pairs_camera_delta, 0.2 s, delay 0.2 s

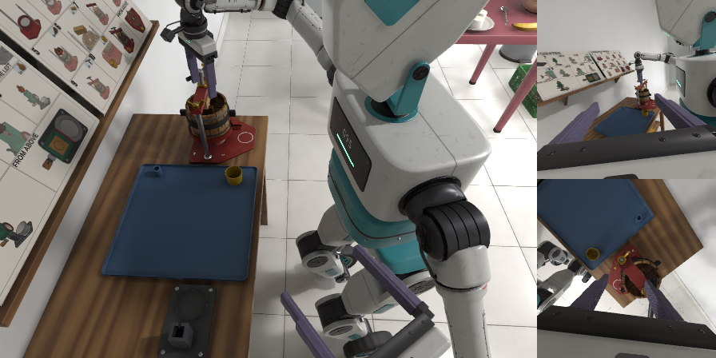R -195 -280 1051, -1 63 78, -63 -61 48, 84. L 86 147 524, -55 -59 59, 84 -42 35, 128. Base. Camera 918, -2 -63 -78

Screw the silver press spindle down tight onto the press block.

R: position x=-8 y=-38 z=+32 rotation rx=+0.1 ry=-3.8 rz=-4.3 grip=+1 | L: position x=+0 y=+0 z=+1 rotation rx=+0.0 ry=-0.1 rz=-0.1 | base forward=+0 left=+0 turn_left=+0.0
